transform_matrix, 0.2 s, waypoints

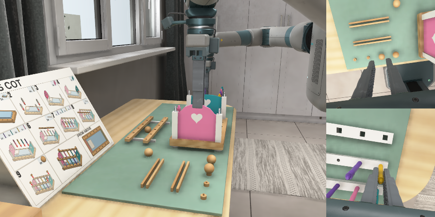R 507 -479 83, 0 0 -100, 1 -100 0, 12. L 442 255 206, 0 0 -100, 0 -100 0, 26. Base. Camera 343 985 374, 25 -94 -24, -97 -25 0
right matrix: 1.000 0.007 -0.004 0.507 0.007 -1.000 -0.002 -0.479 -0.004 0.002 -1.000 0.083; gripper: 0.012
left matrix: 1.000 0.002 -0.001 0.442 0.002 -1.000 0.002 0.255 -0.001 -0.002 -1.000 0.206; gripper: 0.026
base: 0.000 0.000 0.000

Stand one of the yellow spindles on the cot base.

right matrix: 1.000 0.003 0.002 0.507 0.003 -1.000 -0.003 -0.479 0.002 0.003 -1.000 0.114; gripper: 0.000
left matrix: 1.000 0.003 0.002 0.442 0.003 -1.000 0.001 0.255 0.002 -0.001 -1.000 0.207
base: 0.000 0.001 0.000
